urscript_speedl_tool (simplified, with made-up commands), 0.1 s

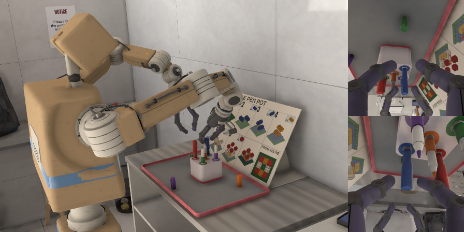R 94 495 1382, -34 82 45, -80 0 -60, 29, tips 0 -23 146, 0 23 146. L 29 482 1481, 24 91 -33, 80 0 59, 25, tips 0 21 146, 0 -20 147. Base. Camera 1439, -2 27 96, 100 7 0

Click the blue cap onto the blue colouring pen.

right: speedl(in_tool([0.000, 0.005, 0.000, 0.00, 0.00, 0.00]), a=5)
right: rq_move(196)
right: set_thumb([0.000, 0.000, 0.000])
right: set_index([0.000, 0.000, 0.000])
left: speedl(in_tool([0.000, 0.000, 0.000, 0.00, 0.00, 0.00]), a=5)
left: rq_move(204)
left: set_thumb([0.000, 0.000, 0.000])
left: set_index([0.000, 0.000, 0.000])
set_base([0.000, 0.000, 0.00])
